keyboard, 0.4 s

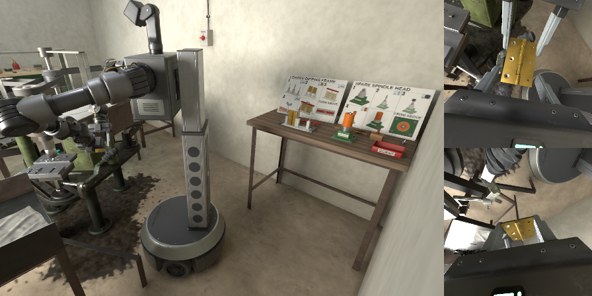R -676 548 1147, 9 88 -46, 98 0 19, 61. L -662 547 1077, -12 75 65, 98 0 18, 75. Base. Camera 1330, 0 44 90, 100 0 0

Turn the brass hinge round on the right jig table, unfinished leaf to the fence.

R> x3 L> x2
